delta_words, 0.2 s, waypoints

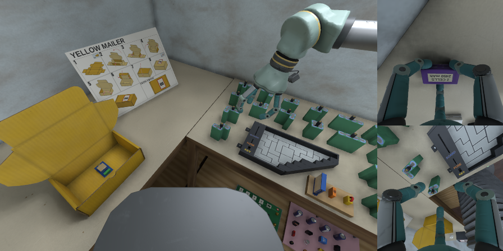R 209 346 386, -20 98 0, -18 -3 -98, 67, tips 0 -42 146, 36 21 147, -36 21 146. L -775 498 157, 0 100 0, 72 0 70, 48, tips 0 30 145, 25 -13 145, -32 -19 147. Base. Head 0 48. Camera 516, 0 75 67, 100 0 0

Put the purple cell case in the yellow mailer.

R right 0 tipaway 0 open 1t500500500i501501500m500500500 L up 28 ccw 2 close 15t500493498i489498497m517512494 B500500500 E499500
